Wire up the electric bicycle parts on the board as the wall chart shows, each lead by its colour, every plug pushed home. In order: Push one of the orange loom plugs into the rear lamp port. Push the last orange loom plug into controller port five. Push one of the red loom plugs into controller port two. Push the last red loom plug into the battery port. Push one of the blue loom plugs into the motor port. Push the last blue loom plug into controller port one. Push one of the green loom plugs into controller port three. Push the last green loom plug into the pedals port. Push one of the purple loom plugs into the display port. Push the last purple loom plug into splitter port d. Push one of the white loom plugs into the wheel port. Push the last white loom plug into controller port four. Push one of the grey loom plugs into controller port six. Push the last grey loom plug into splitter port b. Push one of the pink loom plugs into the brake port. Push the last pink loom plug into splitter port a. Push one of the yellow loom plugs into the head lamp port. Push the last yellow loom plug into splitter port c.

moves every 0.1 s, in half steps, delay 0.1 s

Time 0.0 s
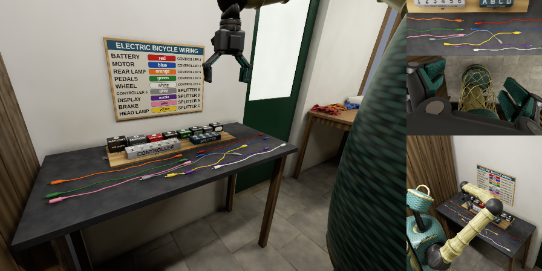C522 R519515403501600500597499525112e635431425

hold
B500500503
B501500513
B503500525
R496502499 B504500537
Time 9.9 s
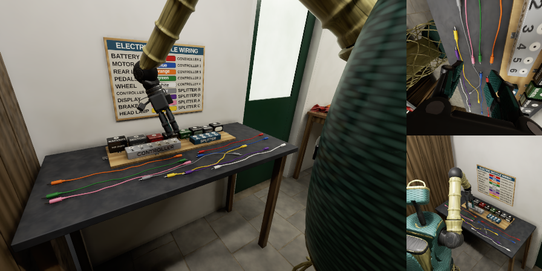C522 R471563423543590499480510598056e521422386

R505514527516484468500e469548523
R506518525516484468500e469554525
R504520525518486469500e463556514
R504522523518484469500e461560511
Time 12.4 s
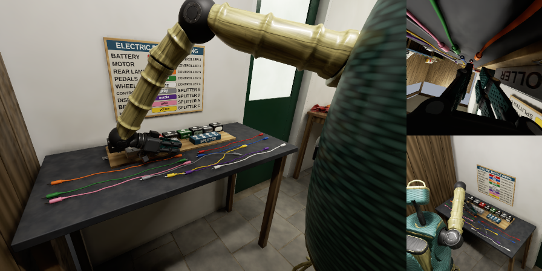C522 R472590433583534545452500588018e496474396

R501524496
R500518498
R500512500
hold
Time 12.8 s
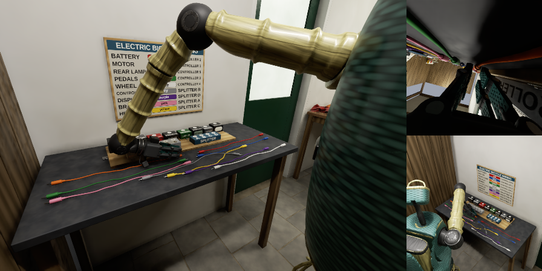C522 R472594432583534545452500588018e495477395

R500502500
R500500500500500502482
hold
hold
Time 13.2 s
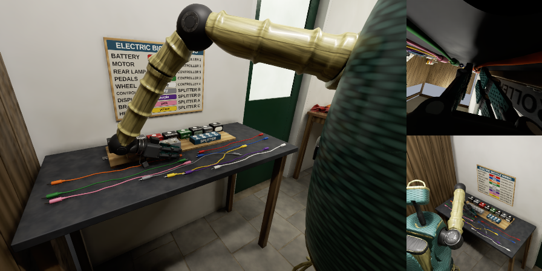C522 R472594432582534545452499588013e495478395

hold
hold
hold
R500484498
R500466500500502502500e509472506
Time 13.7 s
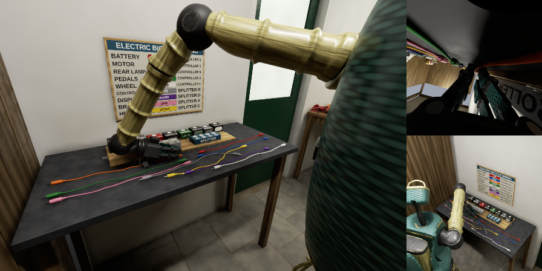C522 R472594432582534545452499588011e495478396

R500452500502508511500e517452509
R498448500506516521500e524440514
R496452499507520528500
R496462499507522530500
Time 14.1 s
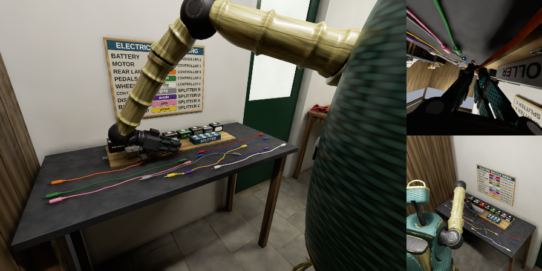C522 R471586432582540541458494590011e498468397

R492468497507524530500
R491472494507524532500
R491474492509522532500
R490476490509522532500
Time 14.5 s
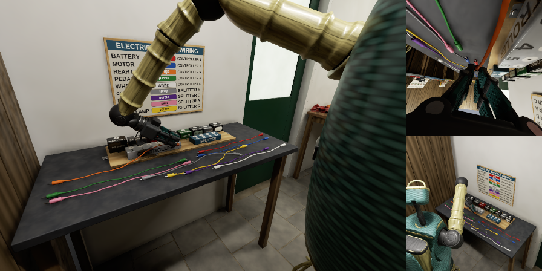C522 R470579432577556531476481595011e505456400

R488480488507522530500
R488484490507522530500
R488490488507524532500
R486490487507524532500e531458510
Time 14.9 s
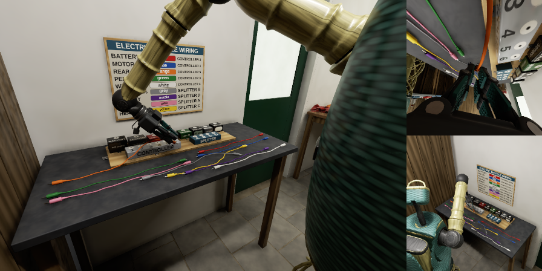C522 R468575429567571523497472596011e510446401

R488490490507522532500e529460507
R485492493507522532500e528460503
R484492497509522530500e526464501
R486494501509522530500
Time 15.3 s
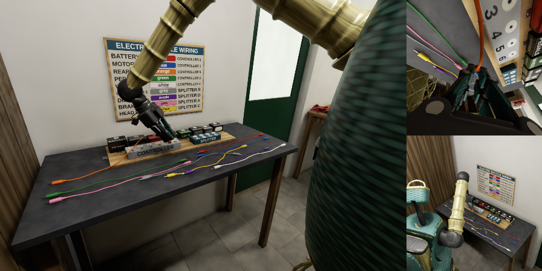C522 R465573427552584518520468593011e516437401

R485494505507522532500
R488496508507522532500
R490496512509522532500
R491498515509522532500
